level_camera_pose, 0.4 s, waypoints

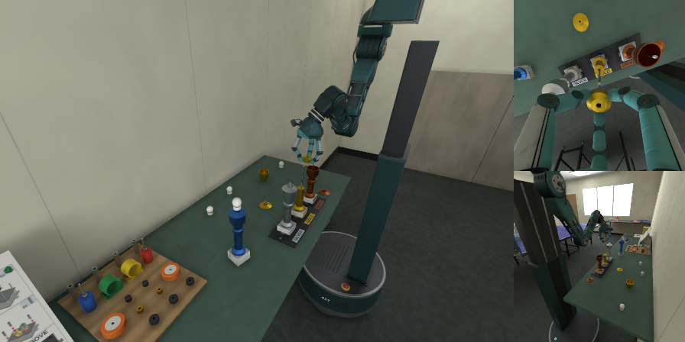R 200 402 866, 0 100 0, 99 0 12, 32, tips 0 -24 152, 20 12 151, -21 12 151. Base. Camera 697, 0 47 88, 100 -1 0
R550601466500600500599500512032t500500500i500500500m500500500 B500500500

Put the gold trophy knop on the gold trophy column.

R548603469500600500599500512017t500509496i490495496m510492495
